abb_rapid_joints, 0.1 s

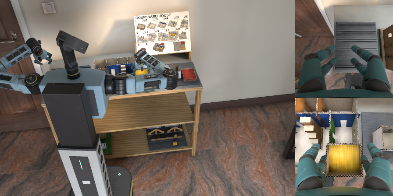R joints 65 75 -69 118 -115 63 -55, 525 -294 142, 53 9 -85, 18 -98 1, 112, tips 19 -64 131, 19 64 131, -19 53 134, -19 -54 134. L joints 109 88 -90 132 -103 84 -36, 450 338 261, 52 9 -85, 18 -98 0, 35, tips 19 26 131, 19 -26 131, -19 -26 131, -19 26 131. Torso joints 672. Base. Camera -1133 -498 1307, 76 8 -65, 7 -100 -4
T_ROB_R: MoveAbsJ [65.5,75.2,-69.0,118.0,-115.4,63.4,-54.7], vmax, fine, tool0;
T_ROB_R: g_MoveTo 111.7;
T_ROB_R: Set_thumb [18.6,-64.3,131.2];
T_ROB_R: Set_index [18.6,63.6,131.3];
T_ROB_R: Set_middle [-18.6,53.0,133.9];
T_ROB_R: Set_ring [-18.6,-54.0,134.3];
T_ROB_L: MoveAbsJ [108.9,87.8,-90.4,131.9,-103.0,84.4,-36.0], vmax, fine, tool0;
T_ROB_L: g_MoveTo 35.4;
T_ROB_L: Set_thumb [18.5,25.6,131.1];
T_ROB_L: Set_index [18.6,-26.0,130.8];
T_ROB_L: Set_middle [-18.6,-25.8,130.8];
T_ROB_L: Set_ring [-18.6,26.2,130.7];
Set_torso [672.4];
Set_base [0.0,0.0,0.0];

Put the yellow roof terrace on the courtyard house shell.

T_ROB_R: MoveAbsJ [64.1,76.5,-69.5,118.2,-115.9,60.2,-54.4], vmax, fine, tool0;
T_ROB_R: g_MoveTo 111.5;
T_ROB_R: Set_thumb [18.6,-63.4,131.3];
T_ROB_R: Set_index [18.6,63.7,131.3];
T_ROB_R: Set_middle [-18.6,45.2,135.8];
T_ROB_R: Set_ring [-18.6,-45.9,135.8];
T_ROB_L: MoveAbsJ [108.9,87.6,-90.5,131.7,-103.0,84.3,-36.0], vmax, fine, tool0;
T_ROB_L: g_MoveTo 35.8;
T_ROB_L: Set_thumb [18.5,26.2,131.1];
T_ROB_L: Set_index [18.6,-26.3,130.8];
T_ROB_L: Set_middle [-18.6,-26.1,130.8];
T_ROB_L: Set_ring [-18.6,26.4,130.7];
Set_base [0.1,0.1,0.0];
